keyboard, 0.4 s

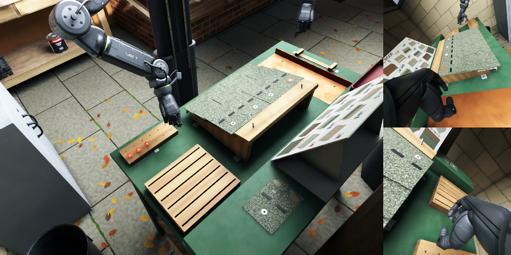R -112 705 628, 1 100 -3, 40 -3 -91, 16, tips 14 19 90, 14 59 91, 5 36 62, -8 34 55, -18 33 50. L 405 605 1013, 0 100 0, 33 0 94, 8, tips 14 -25 90, 15 -54 92, 5 -36 62, -9 -34 55, -18 -33 50. Base. Camera 1625, -6 76 65, 100 8 0

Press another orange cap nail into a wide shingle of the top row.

R> a79 f23 s33 i1 e9
